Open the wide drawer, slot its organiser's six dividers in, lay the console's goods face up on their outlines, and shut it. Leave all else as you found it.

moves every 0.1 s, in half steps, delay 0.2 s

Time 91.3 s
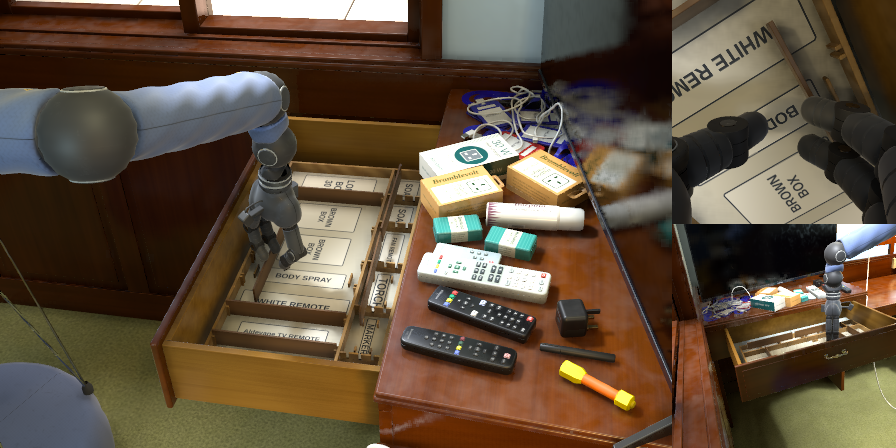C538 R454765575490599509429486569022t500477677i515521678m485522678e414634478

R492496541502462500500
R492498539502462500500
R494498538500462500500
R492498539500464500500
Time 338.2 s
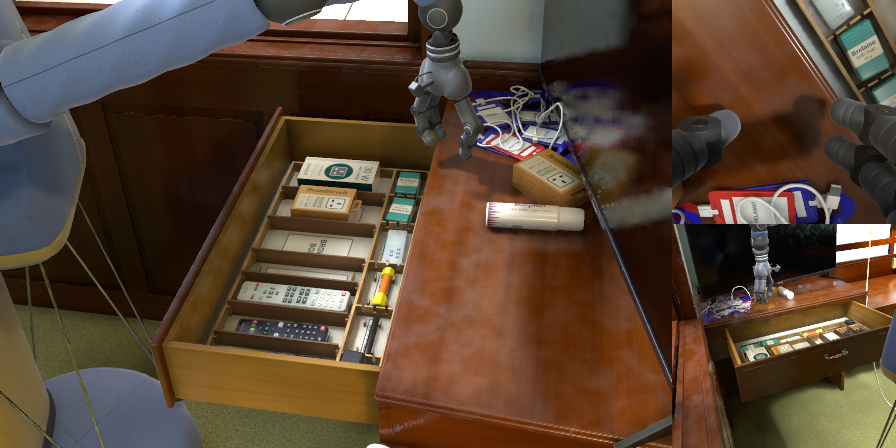C538 R540727604506600497442506582063t500457677i515542678m485542678e476606519

R542488425504536503500e501514464
R542486425502536502500e502518468
R544486425502536500500e504520470
R546486426502536500500e502518472
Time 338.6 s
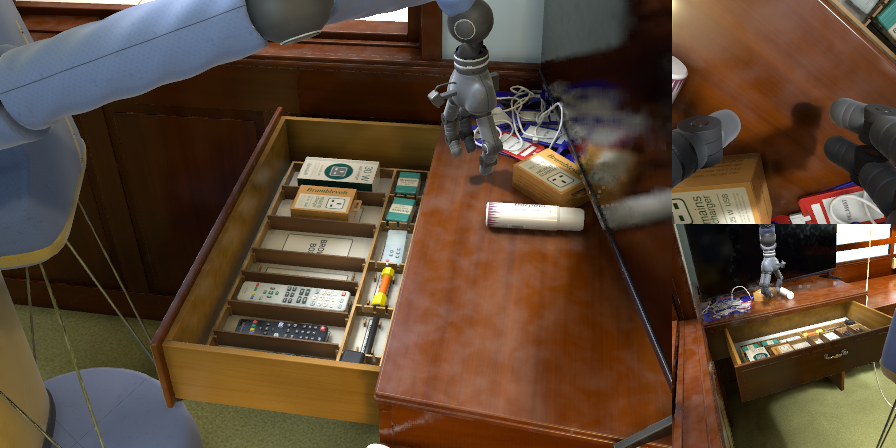C538 R549725588504600498466503594063t500457677i515542678m485542678e476608509

R544486425502536500500e501516476
R542488425502536502500
R542486425502536500500
R535490440502530500500
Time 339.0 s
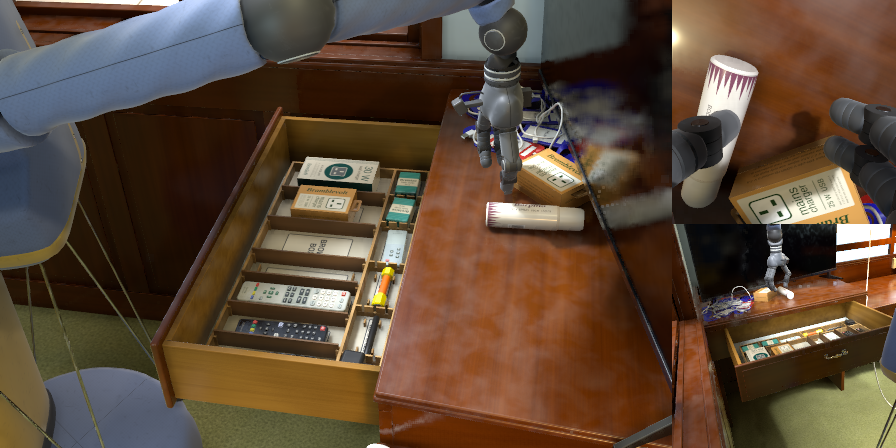C538 R559723572502600499492501600063t500457677i515542678m485542678e476611502

R520498463502524500500e502510498
R509504486500514500500e502504509
R501500496500506500500e504506509
Re505508507
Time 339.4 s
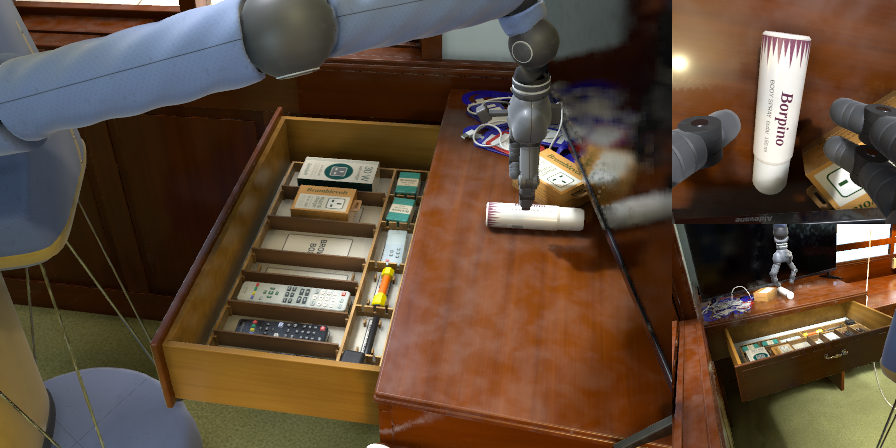C538 R567722559500600501516499599063t500457677i515542678m485542678e476613499

hold
hold
R497508504t500502500i500499500m500498500
R495522503498502500500t500506499i500495499m500495499
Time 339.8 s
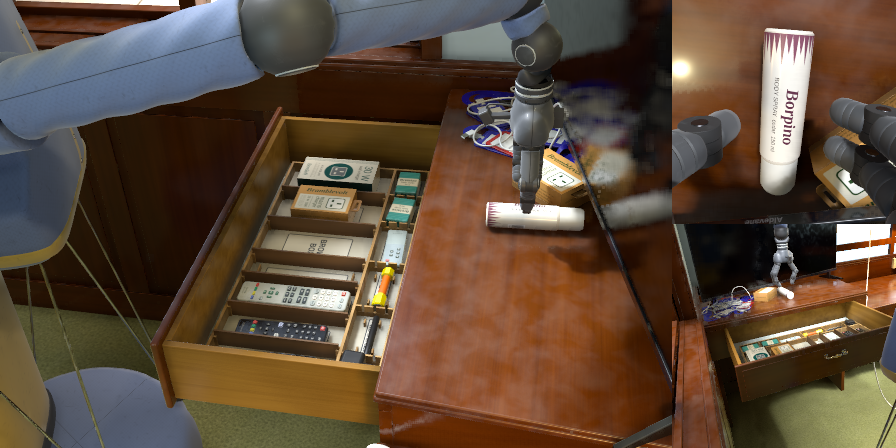C538 R567722558500600501517499599063t500457677i515542678m485542678e476613498

R493532503t500502500i500498500m500498500
R495532503t500507499i500494499m500494499
R496530501t500499500i500500501m500501500
R496530501m500501500
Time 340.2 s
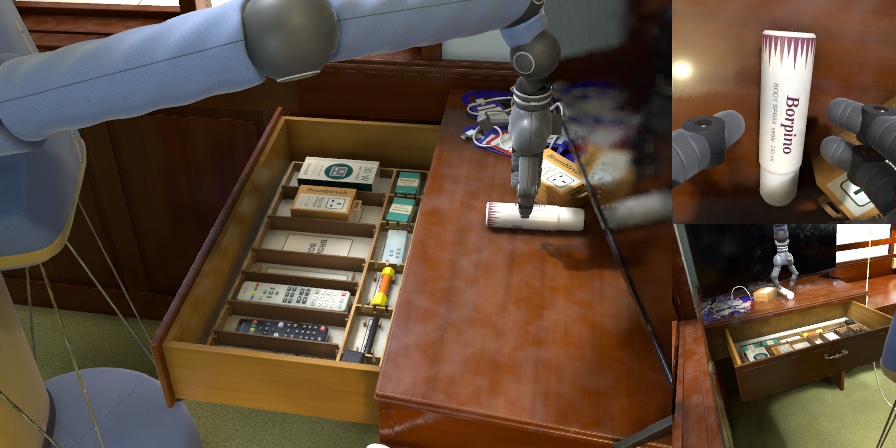C538 R566727559500600500518500598056t500460676i515539678m485539678e477615498

R496530501
R498524502
R498512502
hold
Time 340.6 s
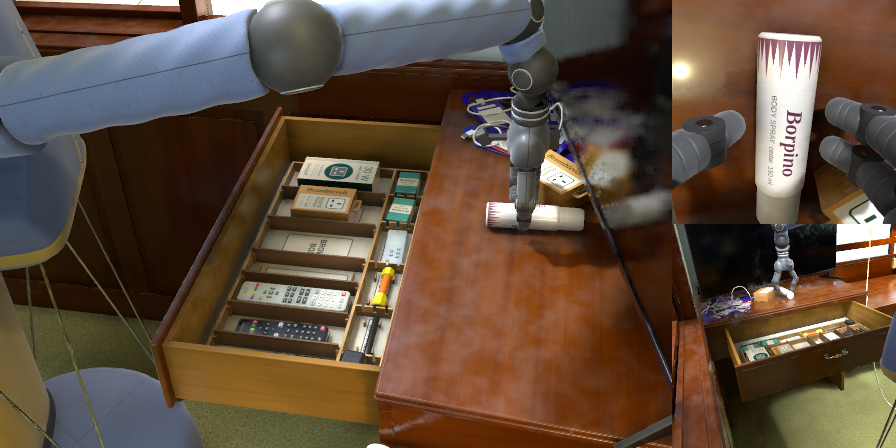C538 R566734559500600500518500598056t500460676i515539678m485539678e478619498

R498496502
Rt500503500i500495499m500496500
Rt500504500m500495500
Rt500504500i500495499
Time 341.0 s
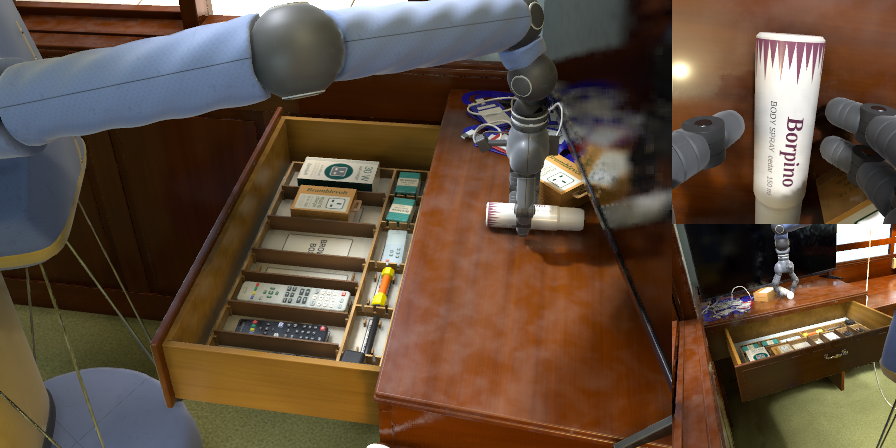C538 R566735559500600500518500598057t500460676i515539678m485539678e478621498

Rt500504500i500496500m500495500
Rt500504500i500496500m500496500
Rt500504500i500496500m500496500
Rt500504500i500496500m500496500
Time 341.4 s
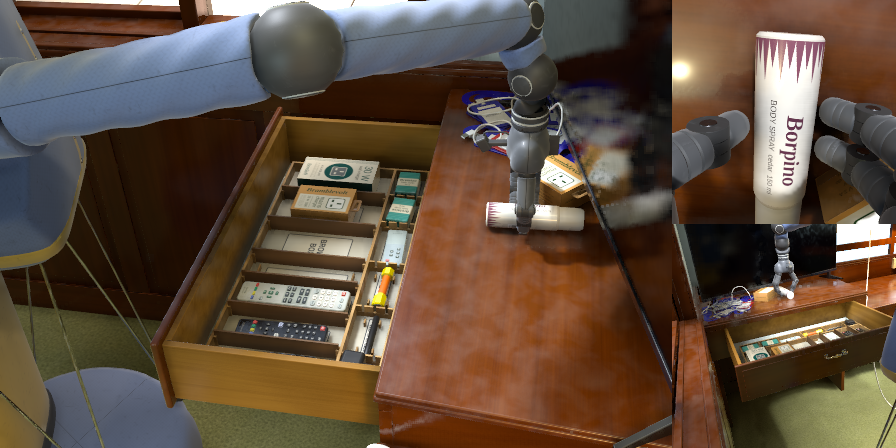C538 R566735559500600500518500598048t500464676i515534678m485534678e478621498

Rt500504500i500496500m500496500
Rt500501500i500499500m500499500
Rt500506498i500496499m500496499
Rt500511497i500492498m500492498
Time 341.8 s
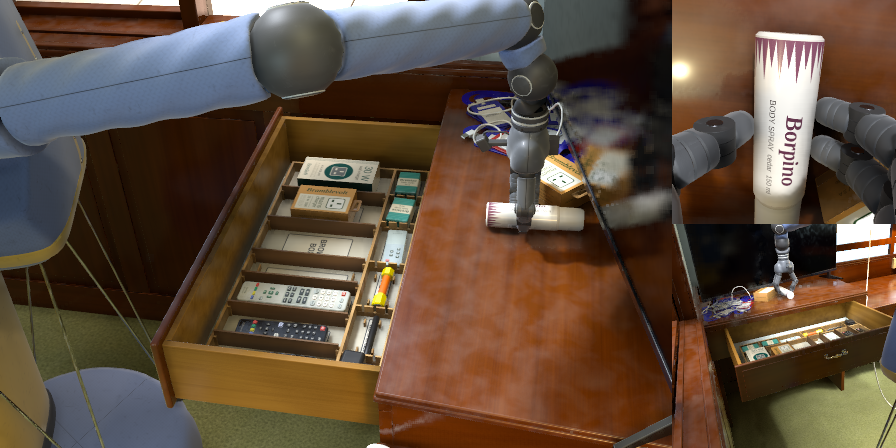C538 R566735559500600500518500598040t500468676i515530678m485530678e478621498

Rt500513496i500490497m500490497
Rt500513496i500489497m500489497
hold
Rt500513497
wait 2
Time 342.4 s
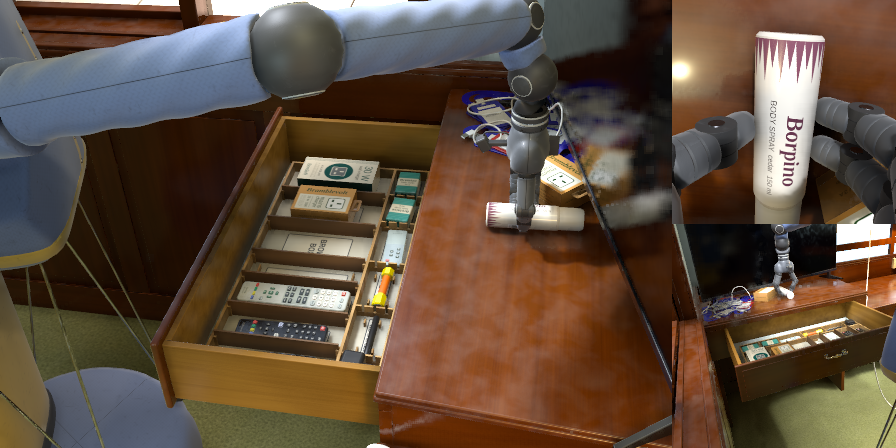C538 R566736559500600500518500598038t500469676i515530677m485530678e478621498

R485498503
R472498507e496496489
R464498507
R463498509
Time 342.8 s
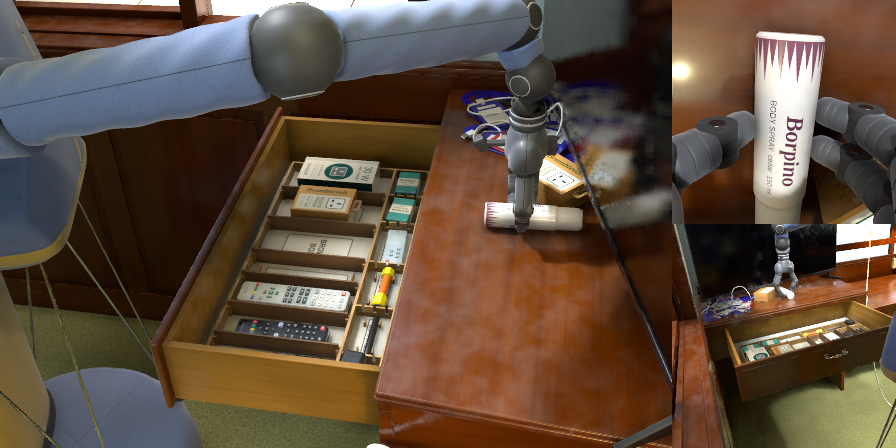C538 R564735559500600500518500598038t500469676i515530677m485530678e477620496

R463498509
R464498507
R466498507
R470498506
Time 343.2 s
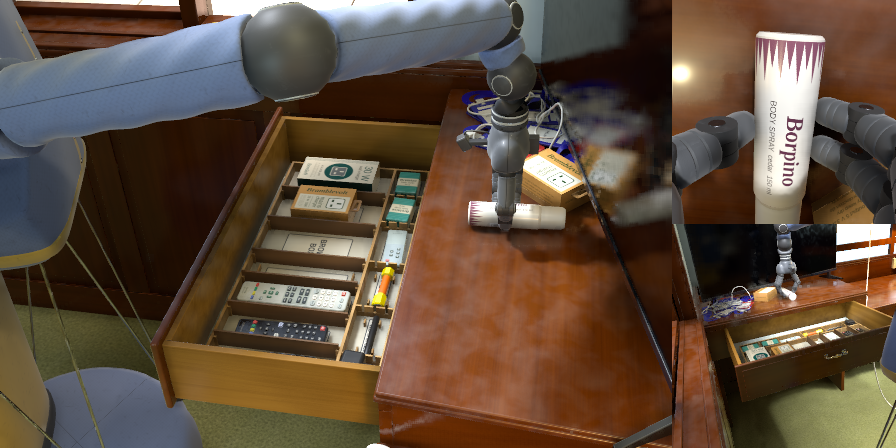C538 R558735560500600500518500598038t500469676i515530677m485530678e476618492

R481498504
hold
R497498504
hold
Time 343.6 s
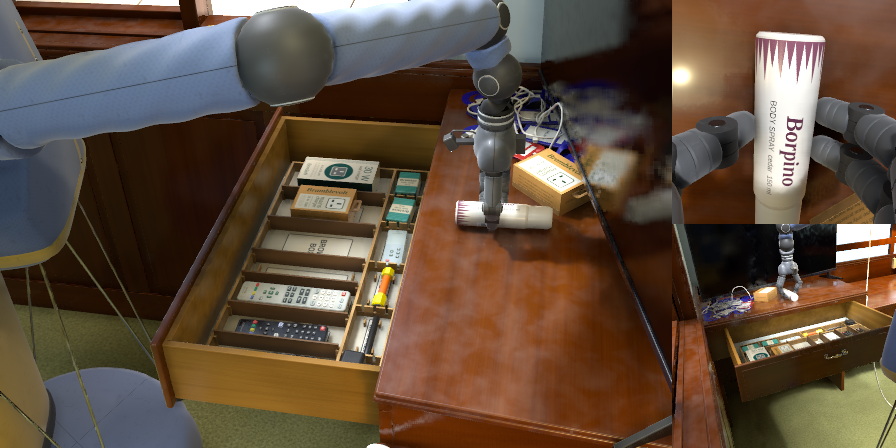C538 R553735561500600500518500598038t500469676i515530677m485530678e475618489

Rt500509497i500492498m500492498
Rt500503499i500497499m500497499
Rt500499500i500501500m500501500
Rt500498500i500502500m500502500
Rt500497500i500503500m500504500
Rt500496500i500504500m500504500
Rt500494500i500506500m500506500
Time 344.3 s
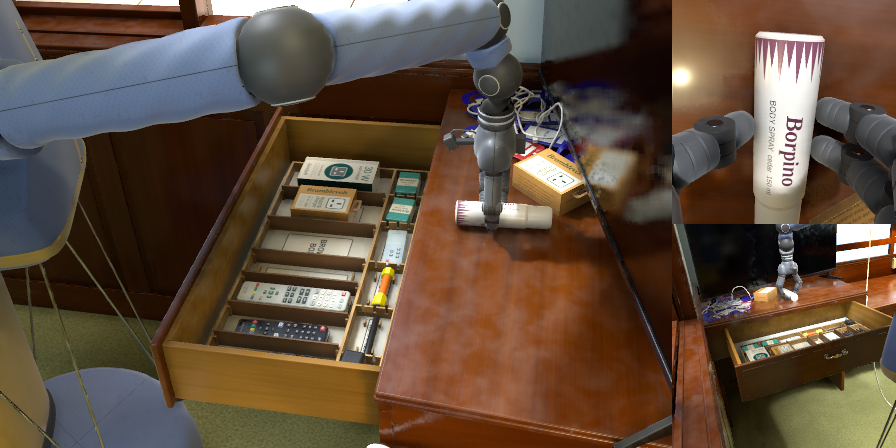C538 R553735561500600500518500598041t500467676i515531678m485531678e475618489

hold
hold
hold
R498496502
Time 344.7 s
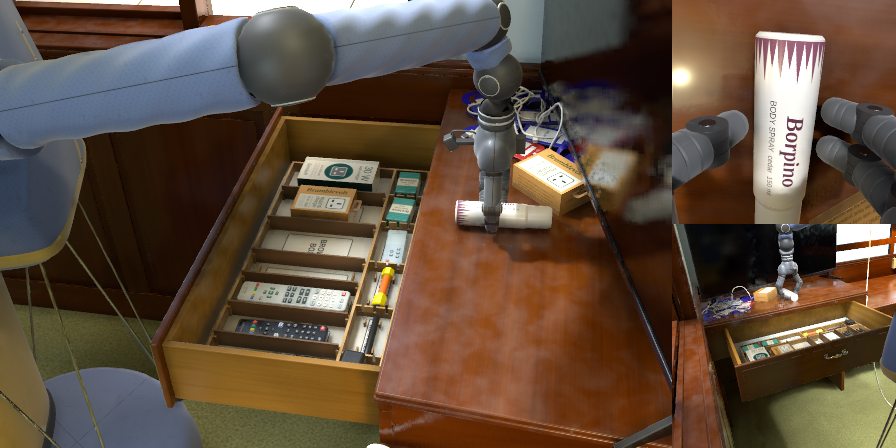C538 R553735561500600500518500598054t500461676i515537678m485537678e475618489

R498484502
R498470502
R498460502
R498460502
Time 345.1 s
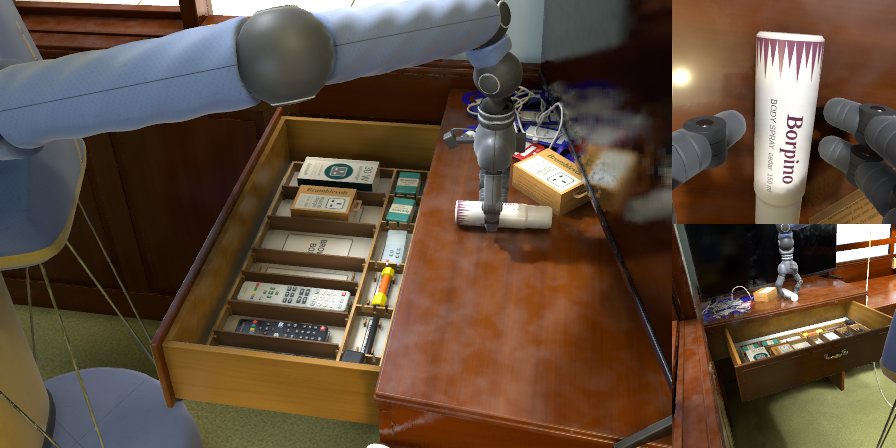C538 R553734561500600500518500598054t500461676i515538678m485538678e475618489

R498456502500498500500e496478509
R498456502500492500500t500495500i500505500m500505500
R498466502500480500500t500487500i500513500m500513500
R500478502498470500500t500479500i500521500m500521500
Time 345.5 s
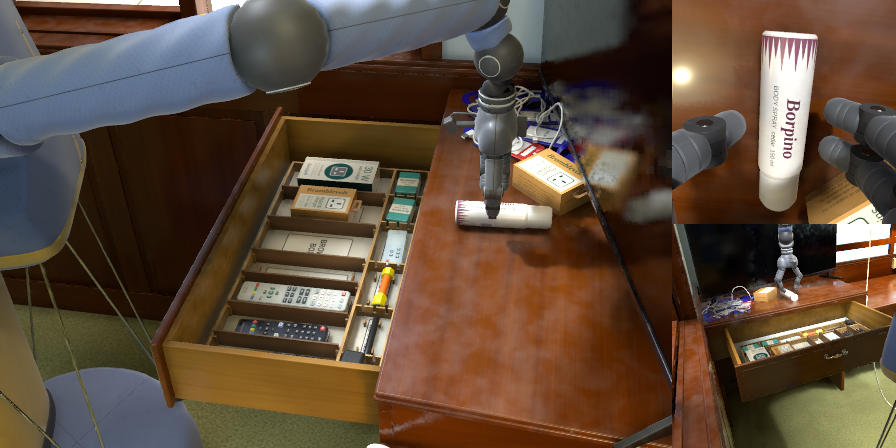C538 R553726561500600500517500599055t500461676i515538678m485538678e474613489

R502490502498466500500t500475500i500526500m500526500
R502494502500464500500t500474500i500527500m500527500
R500496500500462500500t500473500i500527500m500527500
R500494498498462500500t500474499i500527498m500527498
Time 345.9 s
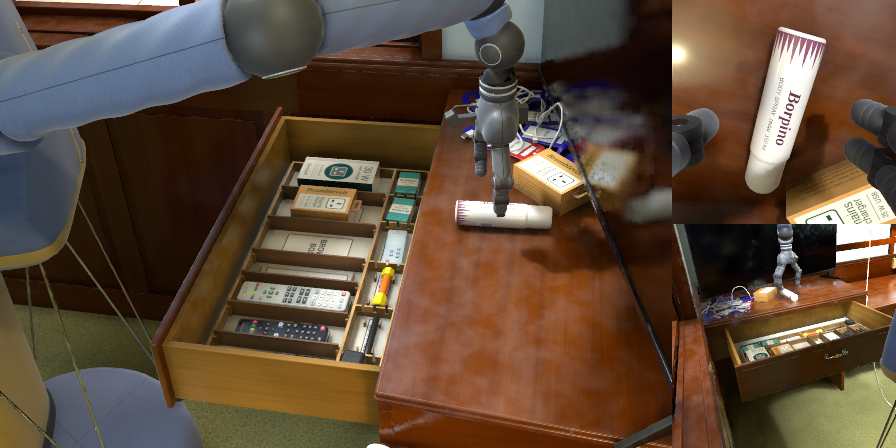C538 R554722561500600500496500600102t500437677i515562678m485562678e473609490

R500494500498464500500t500476495i500527493m500527493
R502494502500464500500t500477490i500524489m500524489e501490516
R502496502500464500500t500482490
R500496500498464500500t500488492m500509494
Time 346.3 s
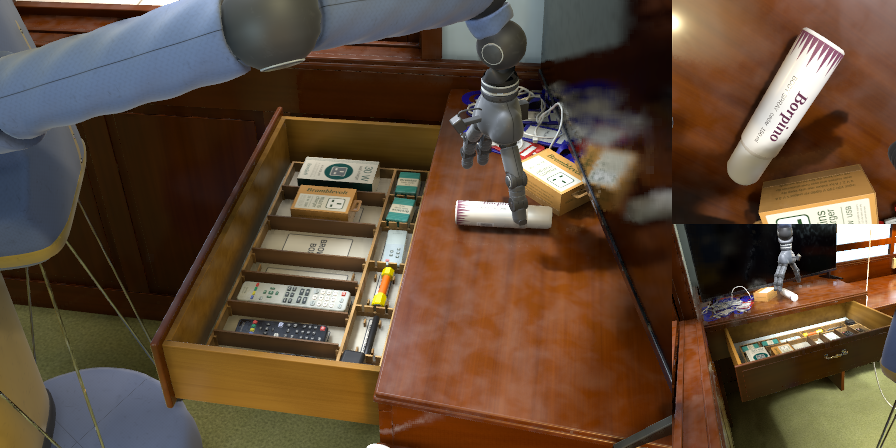C538 R554722561500600500469500595152t500405674i515595675m485595675e472607491

R500496500498462500500
R500494500500462500500t500499499
R502494500500464500500
R502496500500464500500
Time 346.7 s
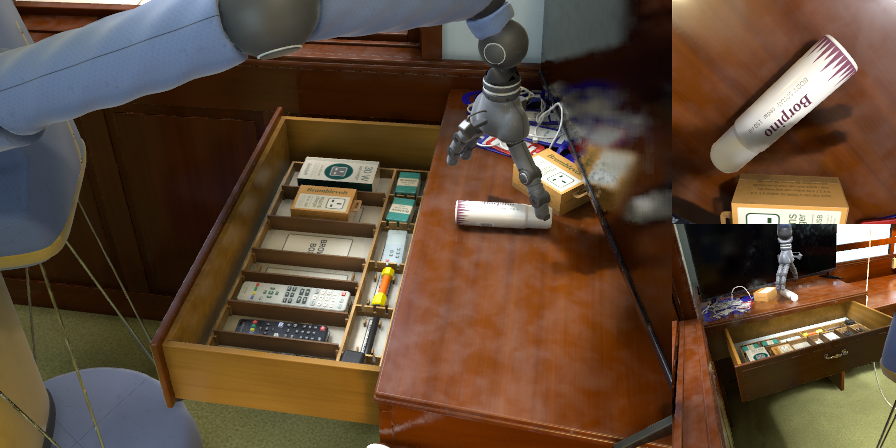C538 R555721561500600500441500581152t500390665i515607667m485607667e471603493

R502496502500464500500t500501500
R500494502498464500500
R500494500498464500500
R500496500500462500500e506514501
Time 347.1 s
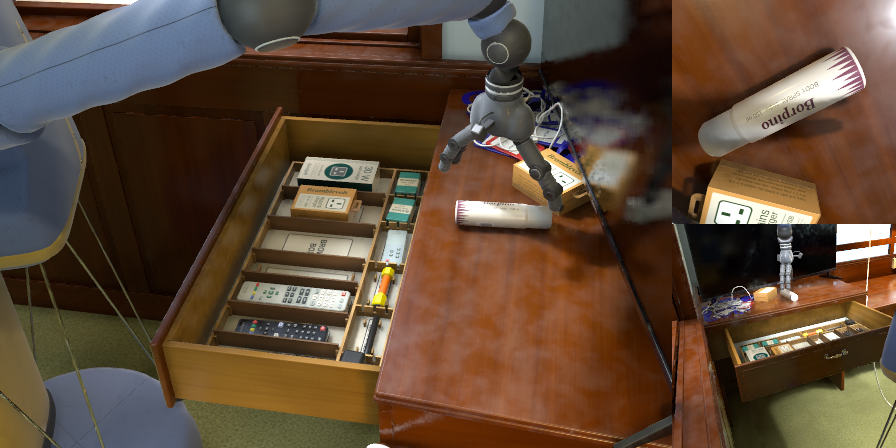C538 R556721561500600500424500565152t500391665i515607667m485608667e471602495

R502496502500462500500
R502496500500464500500
R502494502498464500500
R500496502498466500500e505510505
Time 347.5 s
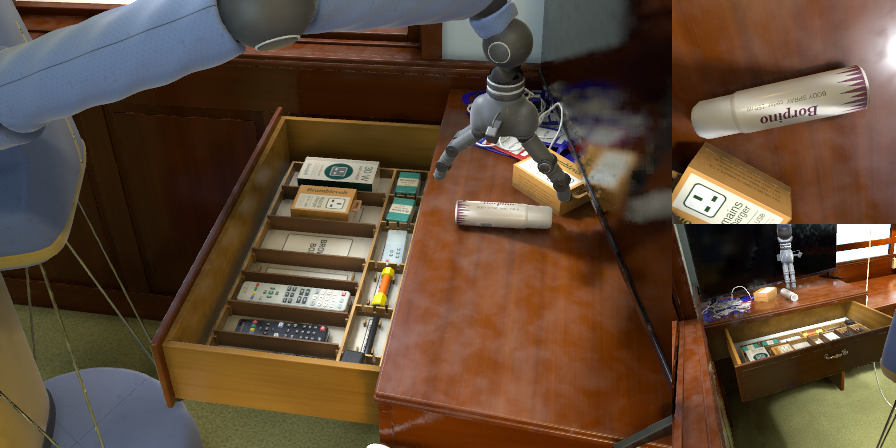C538 R556721560500600500408500539152t500391665i515607667m485608667e471601496

R500500502500472500500
R500506500500480500500e509526494
hold
R496502501
